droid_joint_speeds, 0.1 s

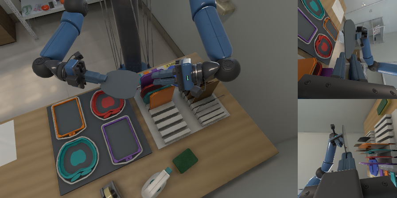R joints 28 5 84 86 -90 -13, 527 -204 278, 47 88 -6, 16 -15 -97, 2. L joints -4 46 32 68 -102 137, 589 -24 293, -35 -88 -31, -51 -10 85, 16. Torso joints 828. Base. Camera 901 -142 741, -47 14 -87, 29 96 0

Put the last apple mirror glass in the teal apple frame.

[-0.09, -0.49, 0.68, -0.85, 0.76, 1.01, 1.00, 0.17, 0.09, 0.19, -1.15, 0.09, -0.67, 0.83, 0.000, 0.000, 0.000, 0.00]
